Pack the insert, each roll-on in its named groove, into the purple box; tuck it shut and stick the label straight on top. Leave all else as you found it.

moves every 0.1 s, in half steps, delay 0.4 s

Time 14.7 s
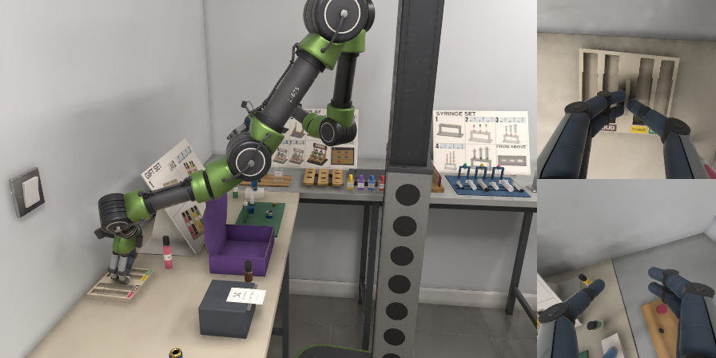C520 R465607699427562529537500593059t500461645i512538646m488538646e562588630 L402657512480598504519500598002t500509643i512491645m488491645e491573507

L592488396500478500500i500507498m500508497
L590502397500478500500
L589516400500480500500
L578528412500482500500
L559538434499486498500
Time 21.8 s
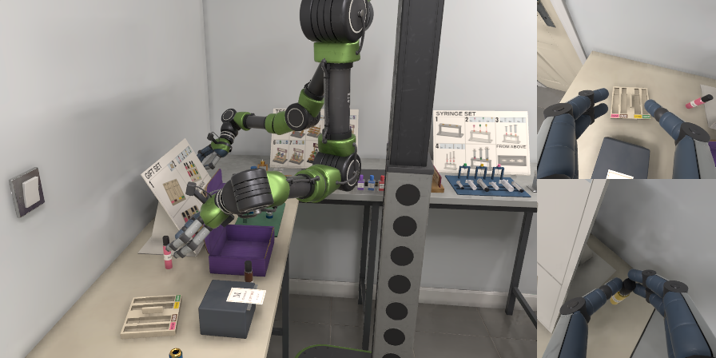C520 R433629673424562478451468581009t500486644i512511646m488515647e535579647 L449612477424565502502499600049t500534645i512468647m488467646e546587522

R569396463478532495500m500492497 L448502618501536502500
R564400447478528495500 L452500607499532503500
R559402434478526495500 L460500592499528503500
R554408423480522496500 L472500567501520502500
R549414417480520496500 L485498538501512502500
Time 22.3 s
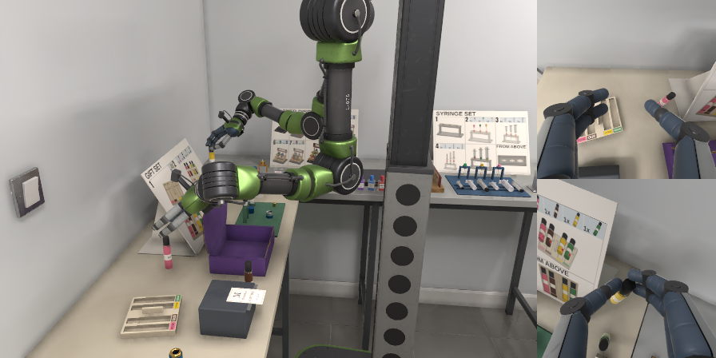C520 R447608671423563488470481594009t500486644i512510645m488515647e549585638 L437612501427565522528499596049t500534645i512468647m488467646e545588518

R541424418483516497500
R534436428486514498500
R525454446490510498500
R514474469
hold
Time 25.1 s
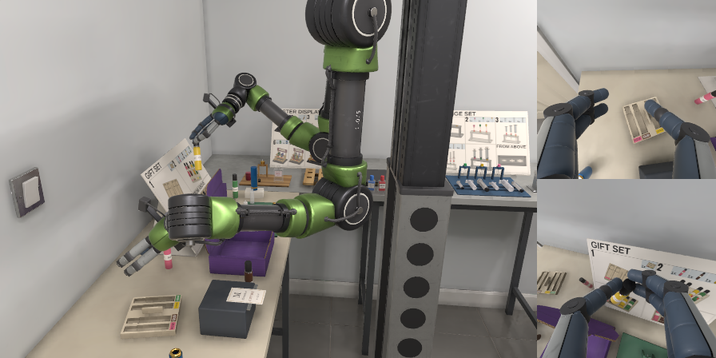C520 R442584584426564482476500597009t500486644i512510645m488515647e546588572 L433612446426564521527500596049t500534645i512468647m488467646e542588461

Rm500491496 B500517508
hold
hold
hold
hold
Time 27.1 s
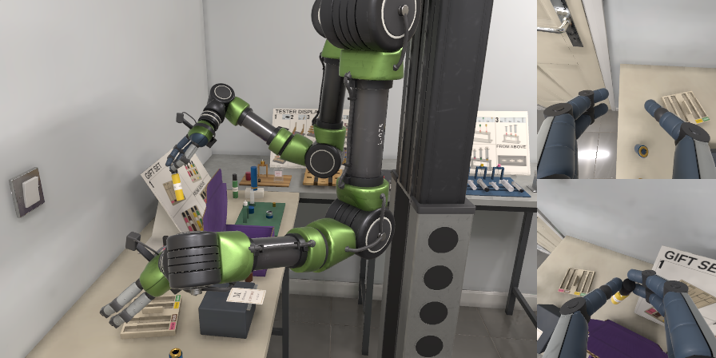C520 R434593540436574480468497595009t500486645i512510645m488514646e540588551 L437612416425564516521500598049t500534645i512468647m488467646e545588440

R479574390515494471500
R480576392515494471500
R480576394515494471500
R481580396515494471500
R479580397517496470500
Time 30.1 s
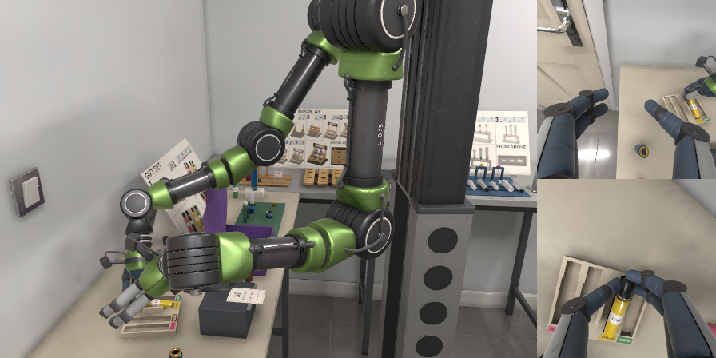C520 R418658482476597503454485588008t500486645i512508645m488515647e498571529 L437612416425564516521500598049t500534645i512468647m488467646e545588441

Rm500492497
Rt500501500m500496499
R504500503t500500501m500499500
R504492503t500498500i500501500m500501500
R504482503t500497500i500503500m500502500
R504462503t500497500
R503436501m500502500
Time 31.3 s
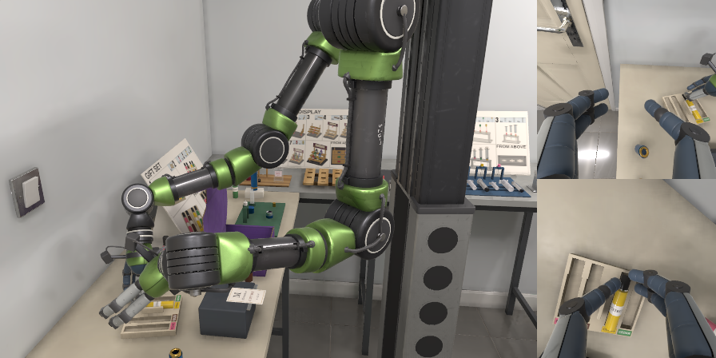C520 R418650482475597503454486588014t500484645i512512645m488518647e501573530 L437612416425564516521500598049t500534645i512468647m488467646e545588441

hold
R503496507t500496500i500505500m500504500
R512482534501508502500t500487500i500514500m500512500
R518466567504516503500t500485500i500516500m500515500
R525452599505522502500
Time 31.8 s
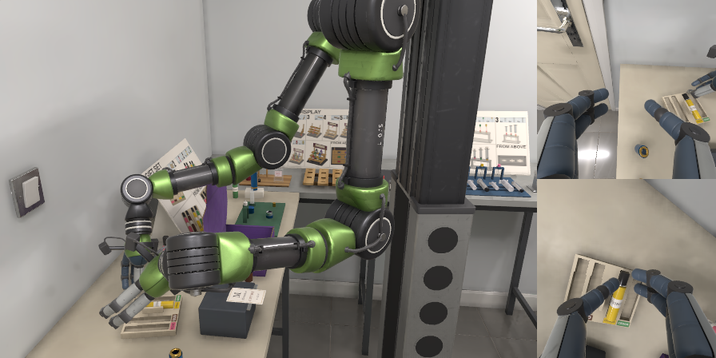C520 R418648482476597503454486588018t500482645i512516647m488517647e501573530 L437612416425564516521500598049t500534645i512468647m488467646e545588441

R529444617506526504500
R531442625506528504500
R533442629509530505500
R533444630509530505500
R533446630509532505500
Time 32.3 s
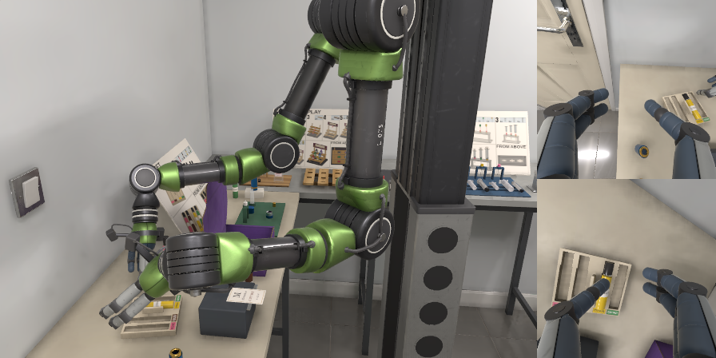C520 R421641496475596508464483592048t500467645i512532647m488532647e510579537 L437612416425564516521500598049t500534645i512468647m488467646e545588441

R535450629509532505500
R536452631510532506500
R537456633510530506500
R537458633510530506500
R539462632511532508500
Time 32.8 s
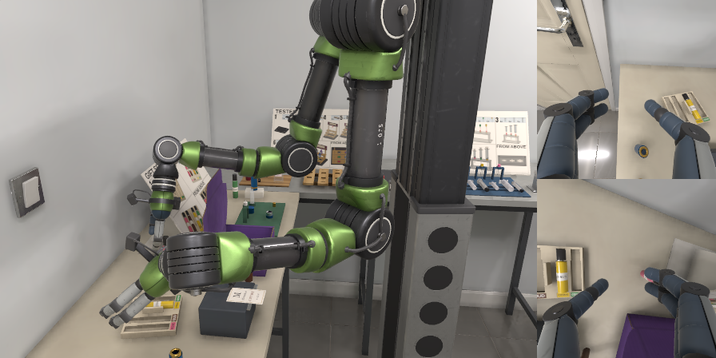C520 R427630522474595518485477596049t500466645i512533647m488533647e523585545 L437612416425564516521500598049t500534645i512468647m488467646e545588441

R540464634511532508500
R540468634511532510500
R541472636511532510500
R541478636513532509500
R541482636513532509500
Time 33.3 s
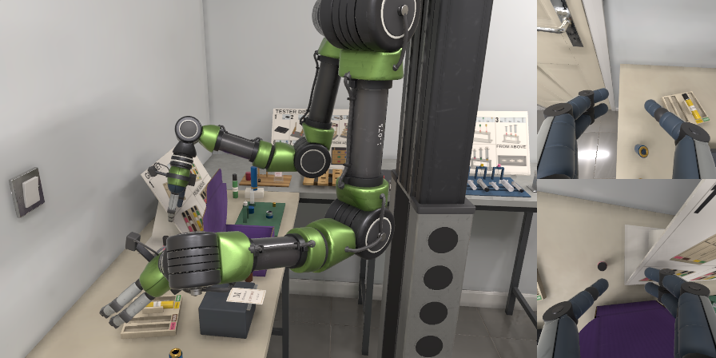C520 R434622549475592529507471596049t500466645i512533647m488533647e534587550 L437612416425564516521500598049t500534645i512468647m488467646e545588440

R542486635514532511500
R542490635512532512500
R543496637515534513500
R543500637515534513500
R543506637515534513500
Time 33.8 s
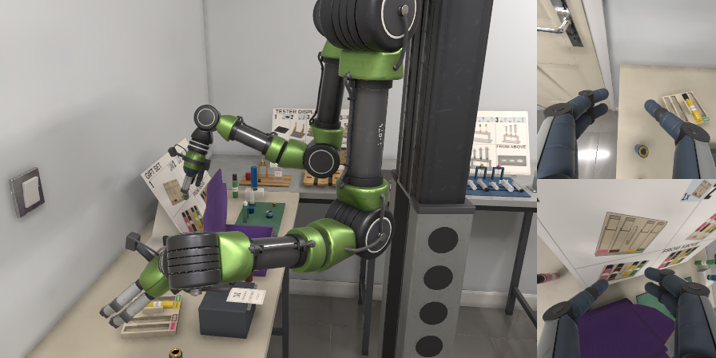C520 R442617577476588542530466589049t500466645i512533647m488533647e541588552 L437612416425564516521500598049t500534645i512468647m488467646e545588440

R543510637515532513500
R542516635516532515500
R542520635516532515500
R541526633517534516500
R541532633519534516500
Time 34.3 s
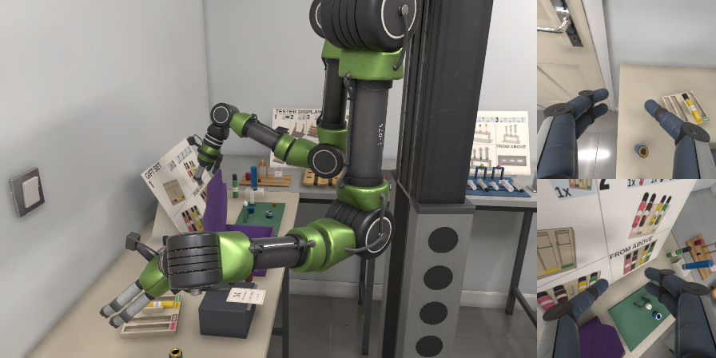C520 R451617606480581555553462576049t500466645i512533647m488533647e545588551 L437612416425564516521500598049t500534645i512468647m488467646e545588440

R539536632519534516500
R538542630519532516500
R537546629519532516500
R534550623519530516500
R530546610516528515500
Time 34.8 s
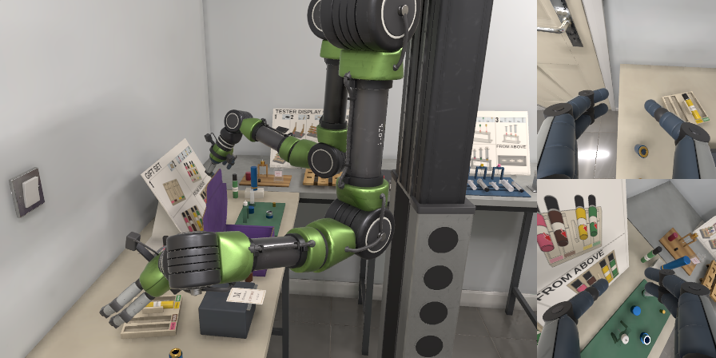C520 R459623633486573567573461557049t500466645i512533647m488533647e545588552 L437612416425564516521500598049t500534645i512468647m488467646e545588440

R524538588515522513500
R516524557509514509500
hold
hold
hold
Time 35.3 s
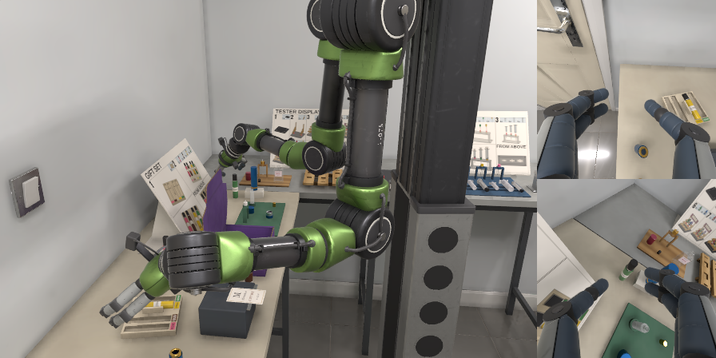C520 R465632658494564577586464536049t500466645i512533647m488533647e541587557 L437612416425564516521500598049t500534645i512468647m488467646e545588440

R502500499
hold
R500506509t500508500i500492500m500491500
R499520525t500512500i500488500m500488500
R497530539t500512500i500488500m500487500
R496538546t500512500i500488500m500487500
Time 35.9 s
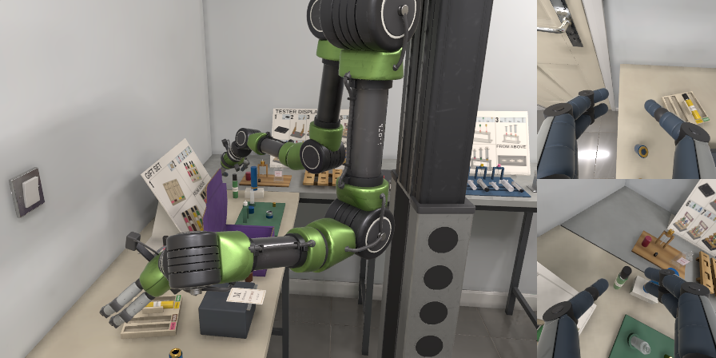C520 R466633661495562578588465533049t500466645i512533647m488533647e541587558 L437612416425564516521500598049t500534645i512468647m488467646e545588440

R497536544t500501500i500499500m500498500
R497532541t500505499i500496499m500496499
R499522531t500505500i500495500m500495500
Rt500505500i500495500m500495500
R501504506t500504500i500496500
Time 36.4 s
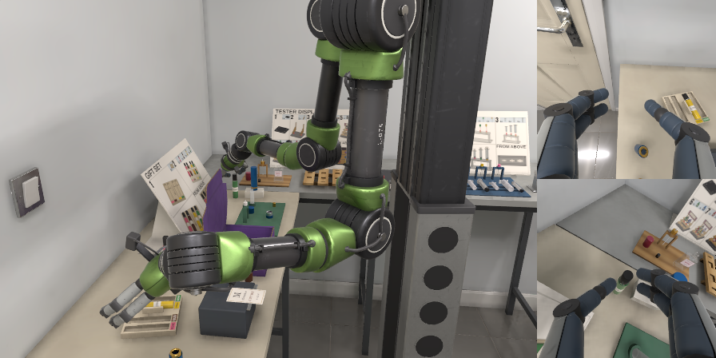C520 R465639667495562579588465533021t500481645i512519647m488518647e537586563 L437612416425564516521500598049t500534645i512468647m488467646e545588440

Rt500501500i500500499m500498499
Rt500504498i500498499m500496498
Rt500506497i500496498m500493497
Rt500506497
Rt500506498i500496499m500492497
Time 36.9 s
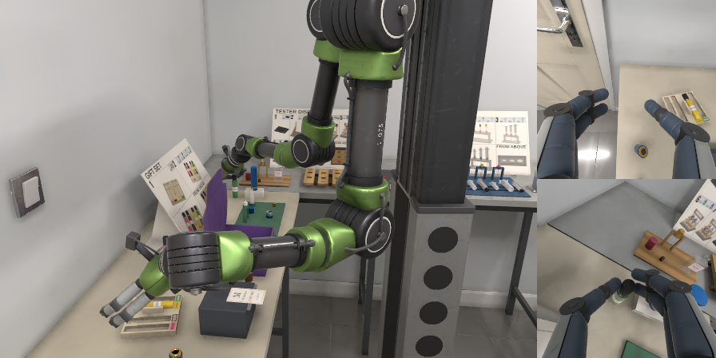C520 R465642672495562578588465533013t500485645i512514647m488515647e535586567 L437612416425564516521500598049t500534645i512468647m488467646e545588440

hold
hold
hold
Rm500491497
R501498497
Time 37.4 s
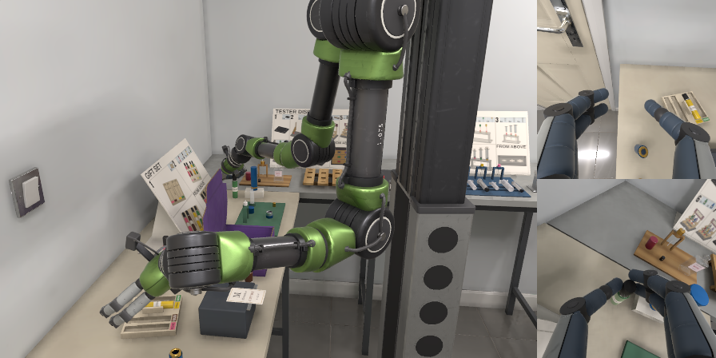C520 R465643672495562578588465533009t500487644i512511645m488514647e535586567 L437612416425564516521500598049t500534645i512468647m488467646e545588440

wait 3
R504490498
R504480498
R502460499
R499444494
R493438468496492495500
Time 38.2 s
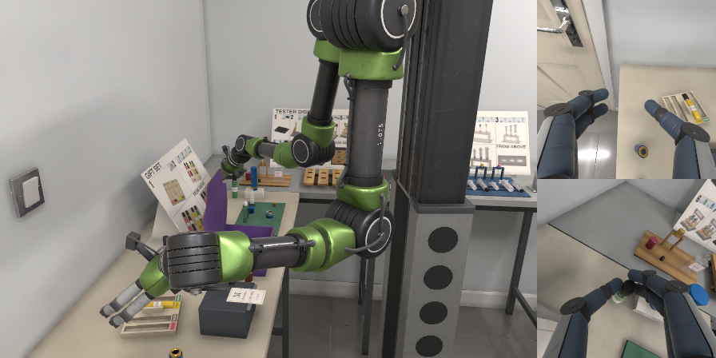C520 R465642672495562578588465533009t500487644i512510645m488514647e535586567 L437612416425564516521500598049t500534645i512468647m488467646e545588440

R484440434491484491500
R476440403487474486500
R472440385485470483500i500498499
R469442375483468484500
R469446371483466484500
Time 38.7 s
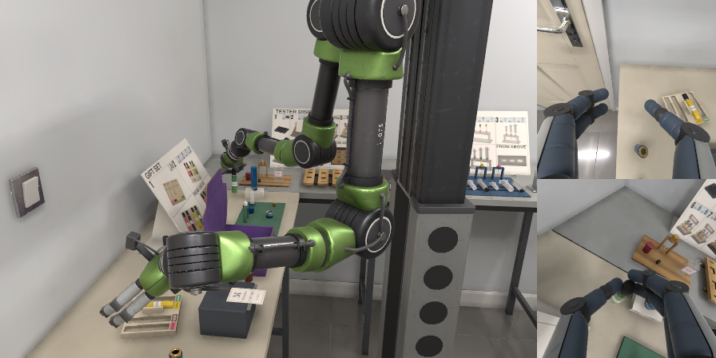C520 R464634670494563578587465535009t500487644i512510645m488514647e536586564 L437612416425564516521500598049t500534645i512468647m488467646e545588440

R467452367483466484500
R467456365483468484500
R466462363483468484500
R468468363484468485500
R468474363484468485500
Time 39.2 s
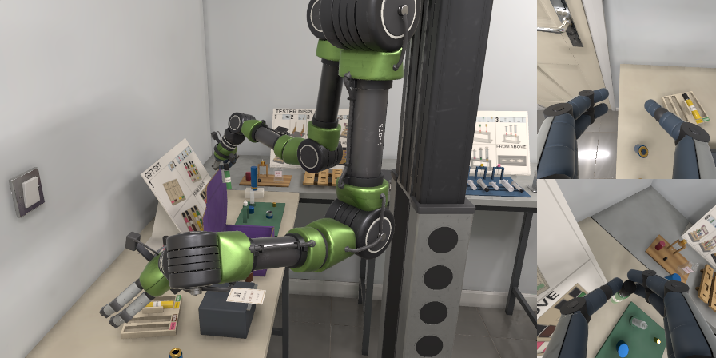C520 R458623646486572568573460556008t500487644i512510644m488514647e540587557 L437612416425564516521500598049t500534645i512468647m488467646e545588440

R467478361484470485500
R467482361487470486500
R468486358487470486500
R468492358487470486500
R468494358485470487500
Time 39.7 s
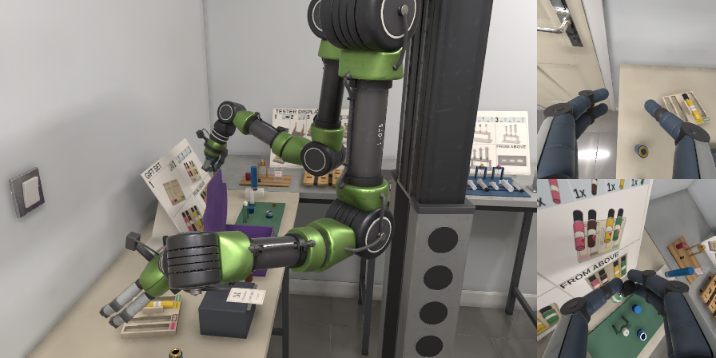C520 R451616618480580557554460574008t500487644i512510644m488514646e541588554 L437612416425564516521500598049t500534645i512468647m488467646e545588440

R468498358485470487500
R469502360487470486500
R470508359488470488500
R470512359488470488500
R470514359488470488500
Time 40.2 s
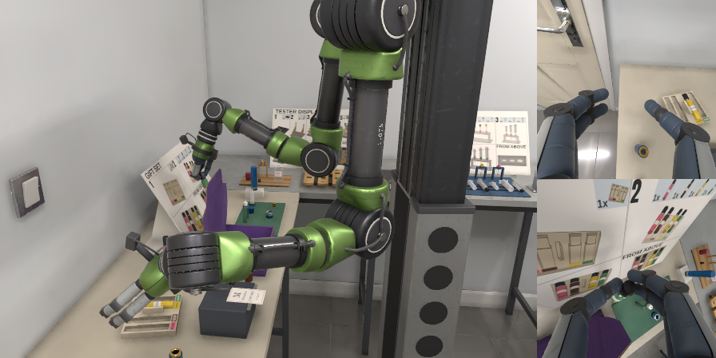C520 R443614589478586545533463587008t500487644i512510644m488514646e539587553 L437612416425564516521500598049t500534645i512468647m488467646e545588440

R471518361488470488500
R471522361488470488500
R472526363488470488500
R472528363488470488500
R473532364488470488500
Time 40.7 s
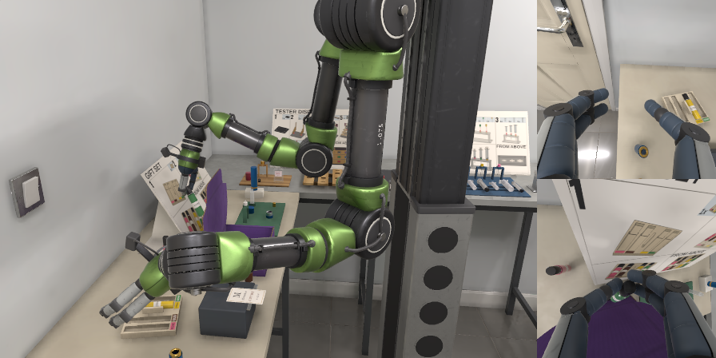C520 R437616560478592533511468594008t500487644i512510644m488514646e532587551 L437612416425564516521500598049t500534645i512468647m488467646e545588440

R473536364488470488500
R474542366488468488500
R475546368488468488500
R474550371488468488500
R475554373488468488500
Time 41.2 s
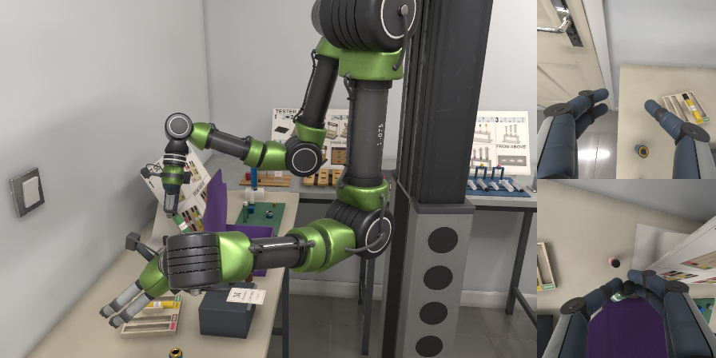C520 R431622531480596522488476596008t500487644i512510644m488514647e522584546 L437612416425564516521500598049t500534645i512468647m488467646e545588441

R475556379488468488500
R480552392490472489500
R485542412491476491500
R491526444
hold
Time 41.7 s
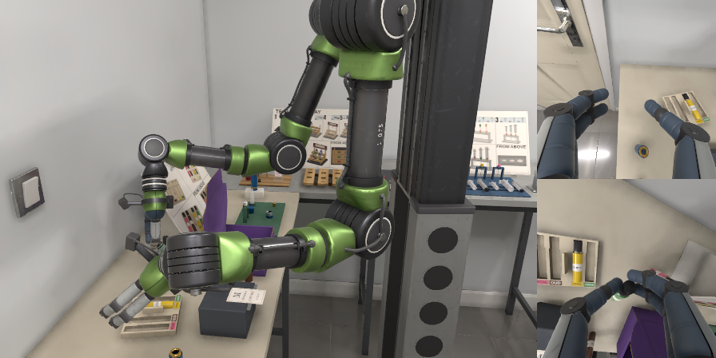C520 R425633504485598511465485593008t500487644i512509644m488514647e508579538 L437612416425564516521500598049t500534645i512468647m488467646e545588441

hold
hold
hold
hold
hold
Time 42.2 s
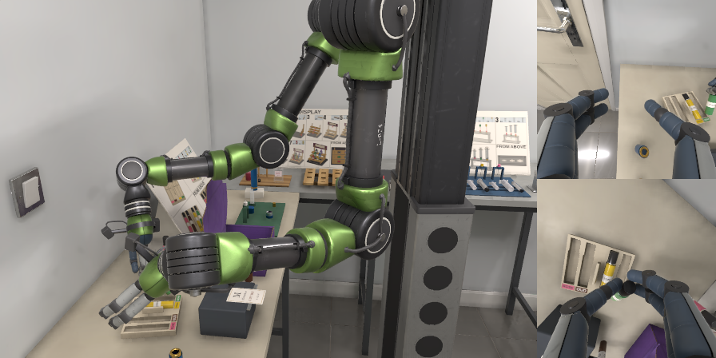C520 R422640490490599505453491588008t500487644i512509644m488514647e500574533 L437612416425564516521500598049t500534645i512468647m488467646e545588441

hold
R502498504
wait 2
R501518502
R499536498500500504500
R488548497498500510500t500504499m500492497
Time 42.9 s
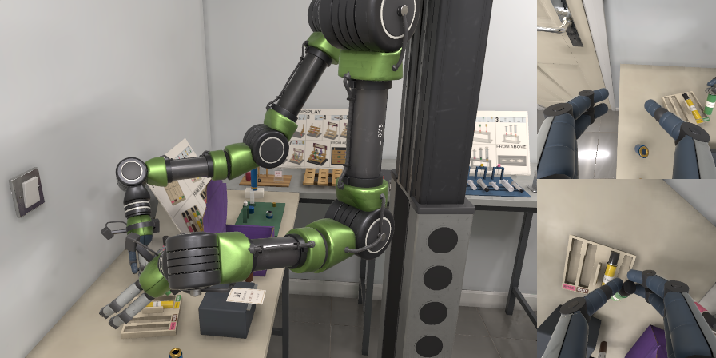C520 R422640490489599505453491588008t500487644i512509644m488514647e500574533 L437612416425564516521500598049t500534645i512468647m488467646e545588441

R477548498499500516500
R470548501499500521500
R470550503499500521500
R486544502499500516500m500493498
R500534504498500510500
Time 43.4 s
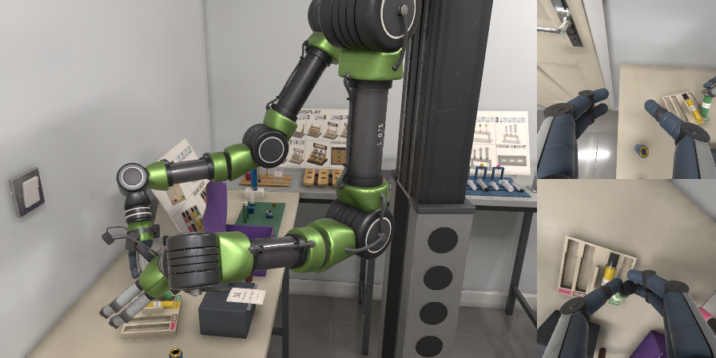C520 R421646490487599504453490588008t500486645i512509644m488514646e500573532 L437612416425564516521500598049t500534645i512468647m488467646e545588441

R511526504i500500501
R512524503
R510516502
hold
hold
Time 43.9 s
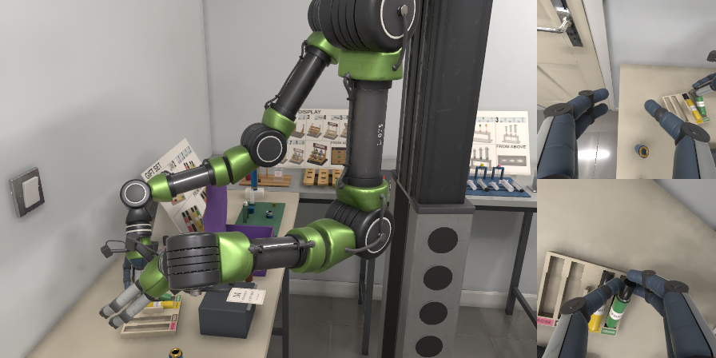C520 R416655490476597504455486588008t500486645i512509644m488514646e500573532 L437612416425564516521500598049t500534645i512468647m488467646e545588441

hold
hold
Rt500503499m500496499
R503494501t500499500m500499500
R503484501t500498500i500502500m500501500
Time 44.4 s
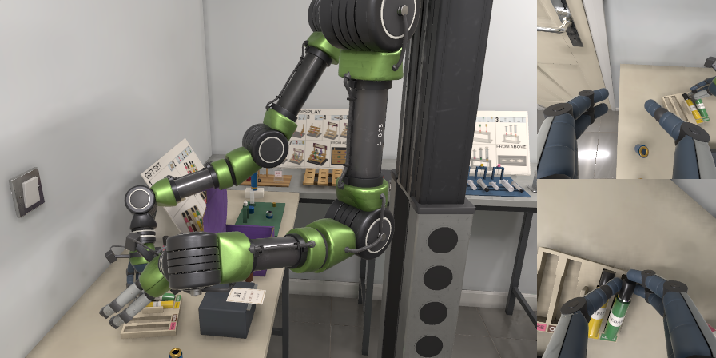C520 R417657490476597503455486588008t500486645i512509645m488514646e500573532 L437612416425564516521500598049t500534645i512468647m488467646e545588441

R503472501t500497500i500503500m500503500
R501448502
R501432502
R502442504i500502500
R504466503i500503501
Rt500499501i500504501
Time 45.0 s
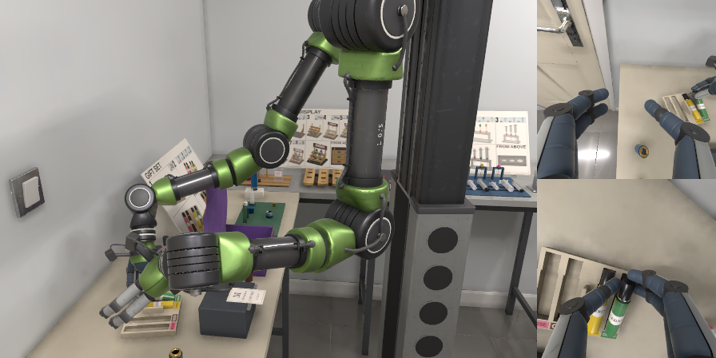C520 R418655490476597503455486588013t500484645i512511645m488516647e501574533 L437612416425564516521500598049t500534645i512468647m488467646e545588441

hold
hold
R509474524496500506500i500502501 L515506531496512502500
R519448549493502512500 L529514561495524503500
R528426573489504519500 L545522589491534504500
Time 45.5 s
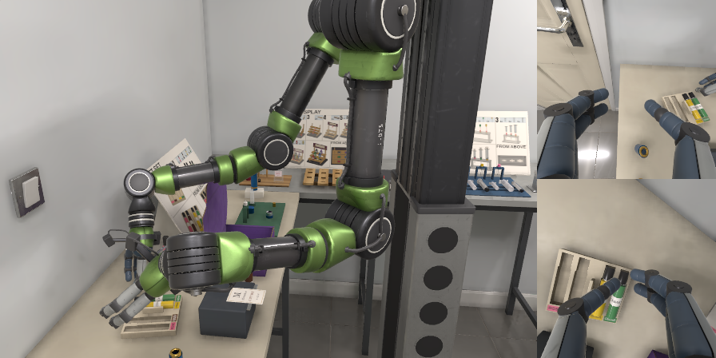C520 R418646490476597503455486588016t500483645i512515646m488517647e503575534 L437612416425564516521500598049t500534645i512468647m488467646e545588441

R532414586486504522500 L553524606489540505500
R533408593484504523500 L558524612489544505500
R534406595484504523500 L560526611489546505500
R532408595485504525500 L562528608489548505500
R532408595485506525500 L566528606490546507500
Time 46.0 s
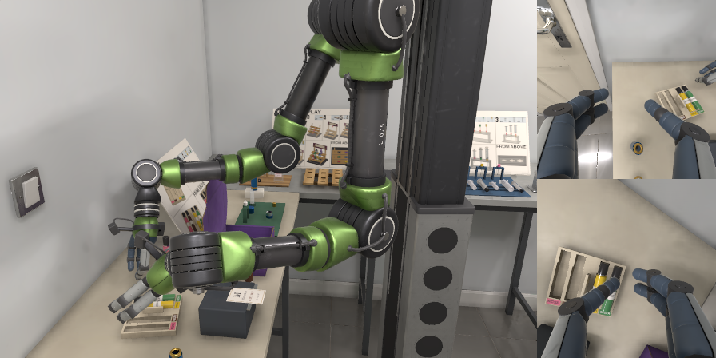C520 R420639497469595500457486589018t500482646i512517647m488517647e514581540 L441615425427564523533503594049t500534645i512468647m488467646e550588444

R532410595485506525500 L571526601490546507500
R533410597484504523500 L574526600490546507500
R533410597484504523500 L578526598491546509500
R533410597484504523500 L579526595491546509500
R532412595483504524500 L580526593492546511500
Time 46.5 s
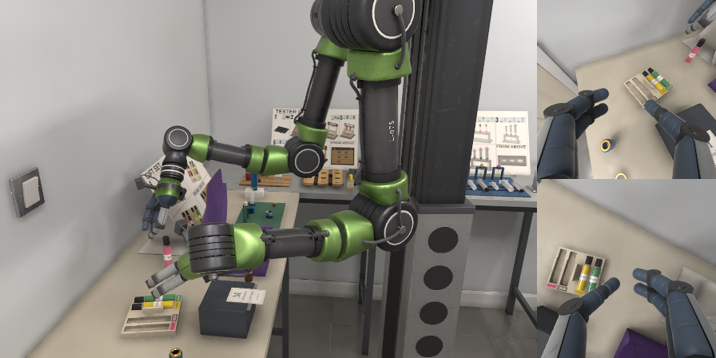C520 R426620516453588491462490592018t500482646i512517647m488517647e530586548 L454620448434563541561513579049t500534645i512468647m488467646e560586447

R530412596483504524500 L582526589492546511500
R530414596484504523500 L585526586492546511500
R529416593484504523500 L586526583493546512500
R527426580488504521500 L584526578493546512500
R523440567489504519500 L581526572495544513500
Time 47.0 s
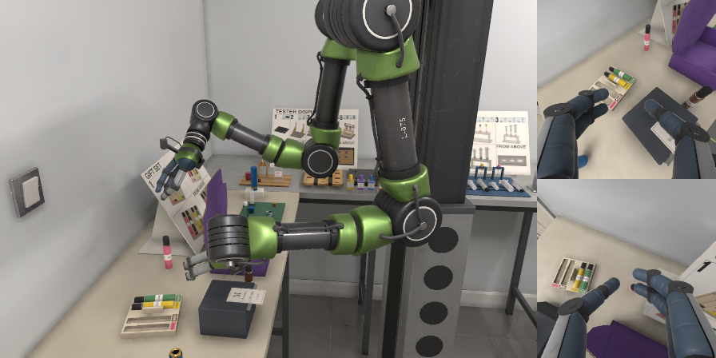C520 R432601536439577482466495594018t500482646i512517647m488517647e540588551 L470626468446563556581522554049t500534645i512468647m488467646e571584445

R515462541 L571522561496540511500
L561520548498532510500
L539512530499520507500
R503496501 L520506515
hold
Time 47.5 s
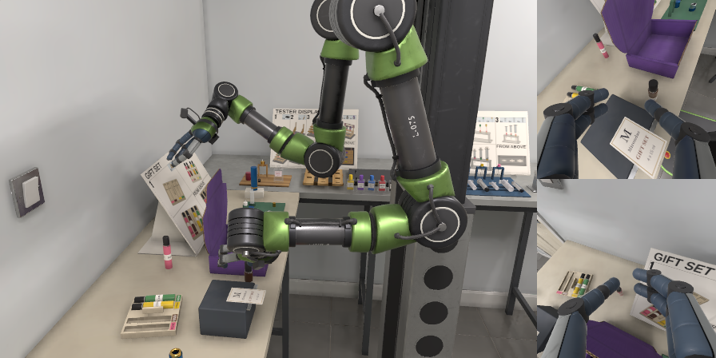C520 R436586553428565476468500595018t500482646i512517647m488517647e542588552 L486631485460562567591532525049t500534645i512468647m488467646e579581437

hold
hold
hold
R502500499
R501500497
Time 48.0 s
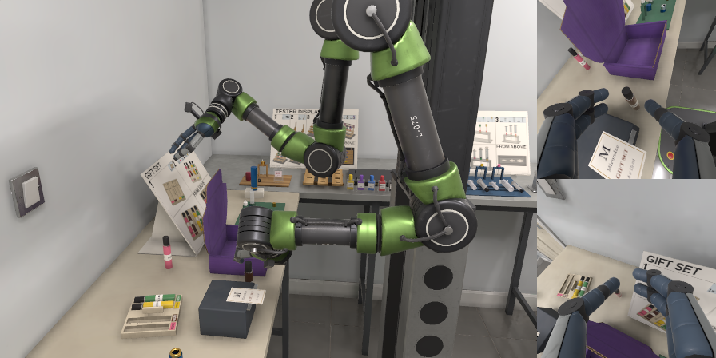C520 R437584554427564476469500595018t500482646i512517647m488517647e542588553 L493633490465561571592535514049t500534645i512468647m488467646e580580433

L500500500
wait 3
L496514515t500496500i500504500m500504500
L490526531t500488500i500512500m500512500
L485536543t500488500i500512500
R502500499 L483536544t500488500i500512500m500512500
L486534540t500489500i500511500m500512500
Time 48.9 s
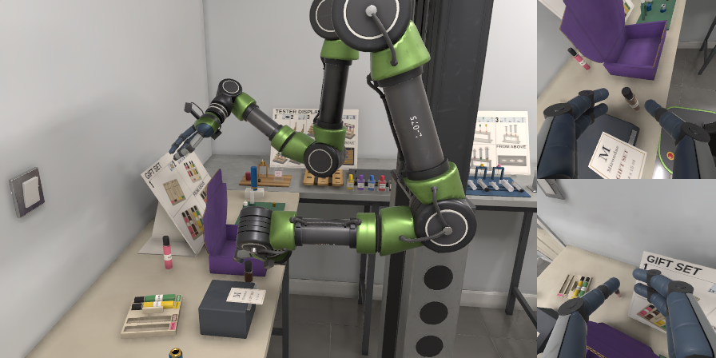C520 R437585554427564476469500595018t500482646i512517647m488517647e542588552 L492633491465561571592535515049t500534645i512468647m488467646e579581433

L488528535t500497499i500503499m500502499
L492518521t500497500i500503500m500502500
L496510511t500499500m500501500
Lt500495499i500504499m500504500
L503500501t500497500i500503500m500504500
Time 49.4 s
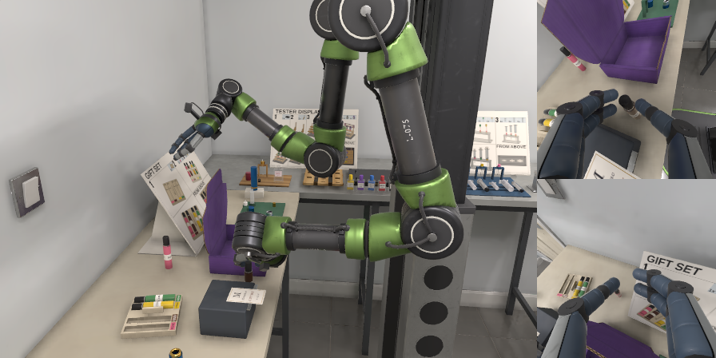C520 R437585554427564476469500595018t500482646i512517647m488517647e542588552 L489640499465561571592535515017t500517646i512483647m488483647e572583430

Lt500497499i500503499m500501499
Lt500495498i500504499m500504498
Lt500494497i500504498m500505498
Lt500494498i500504499
Lm500506498
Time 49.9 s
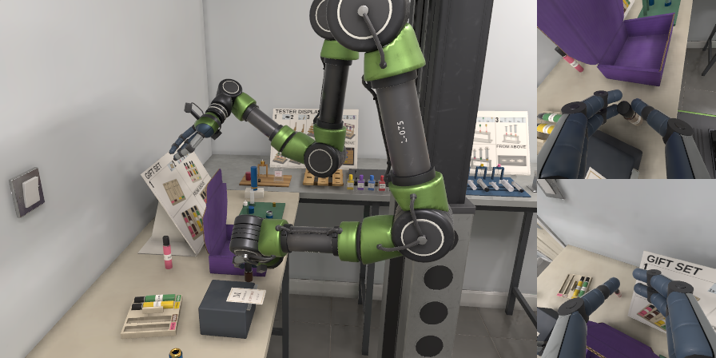C520 R437585554427564476469500595018t500482646i512517647m488517647e542588552 L488642501465561571592535515012t500515645i512487646m488485647e571583430

hold
Lm500507498
Lt500495498i500502499
L502494499m500508498
L502486499t500494498
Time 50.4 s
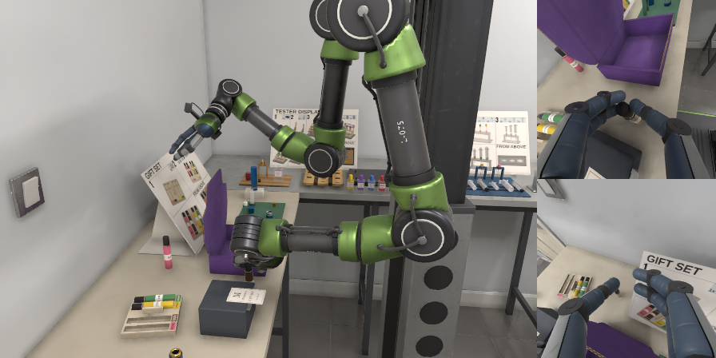C520 R437585554427564476469500595018t500482646i512517647m488517647e542588552 L488642501465561571592535515008t500512644i512491645m488484646e571583430

L502470499
L502454499
L487446504500496496500
L461452512499486489500
L434462520499474483500
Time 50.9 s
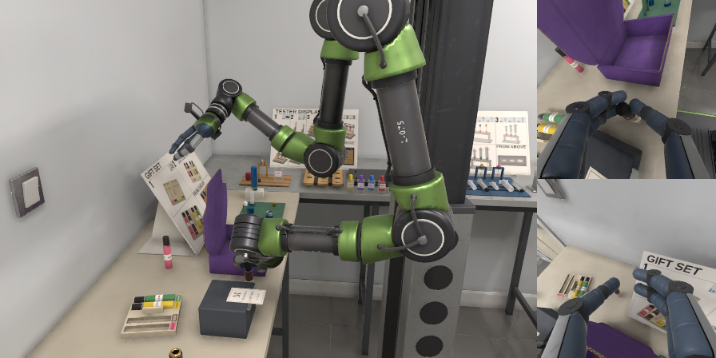C520 R437585554427564476469500595018t500482646i512517647m488517647e542588552 L488641501465561571592535515007t500512644i512492644m488485646e571583430

L416468523499468479500
L406472521500464476500i500501500m500509497
L403474515497462475500
L405476505494460474500
R504498498 L409480499492460473500
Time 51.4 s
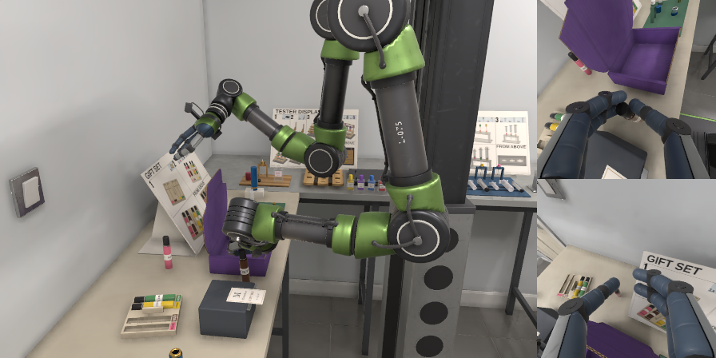C520 R437585554427564476469500595018t500482646i512517647m488517647e542588552 L482632503463564568593530522007t500512644i512492644m488484647e565585432

L413482490492462473500
L414486483489462472500
L418490477487464473500
L421496469486464471500
L427500464484466472500
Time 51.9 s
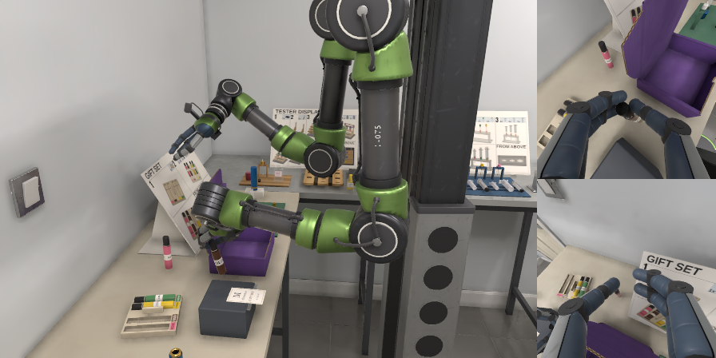C520 R437585554427564476469500595018t500482646i512517647m488517647e542588552 L462628504459573555587514546007t500512644i512492645m488485647e549588438

L430502460484466470500
L435506456482466471500
L439510452482466471500
L441516446480468472500
L445520444480468472500
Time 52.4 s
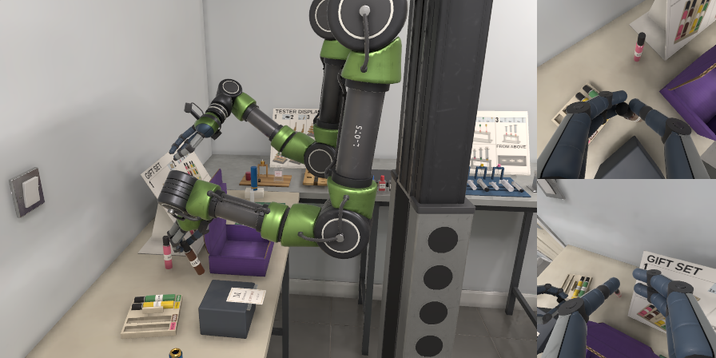C520 R437585554427564476469500595018t500482646i512517647m488517647e542588552 L445627499464586537575503566007t500512644i512492645m488485647e533587443

L448526443477468471500
L452530441477468471500
L455534439477470471500
L458538440477470471500
L463540445479472475500
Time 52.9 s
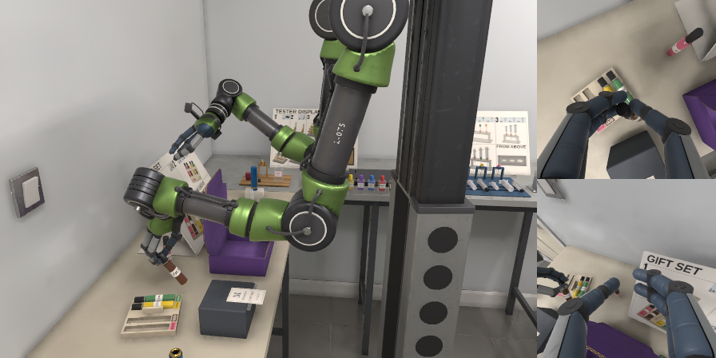C520 R437585554427564476469500595018t500482646i512517647m488517647e542588552 L433631488477596518558499582007t500512644i512492645m488485647e518584445

L470536452481476478500
L478526464486482485500t500496499
hold
hold
hold
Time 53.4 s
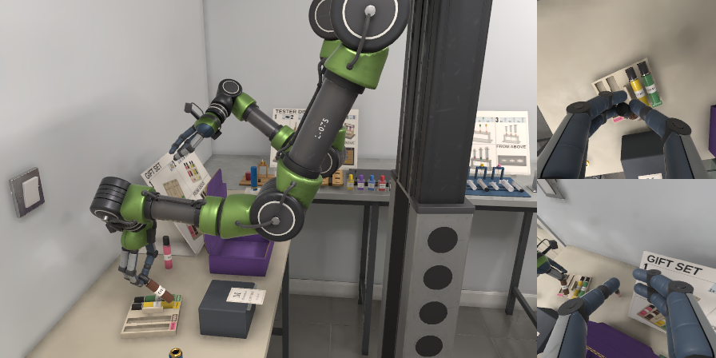C520 R437585554427564476469500595018t500482646i512517647m488517647e542588552 L424639476495600500539502592006t500512644i512492645m488485647e504579446

Lm500507497
Lt500496499i500499501
L502502499t500497499m500506498
L505512497500502500500m500507498
L507524497i500499500m500506498
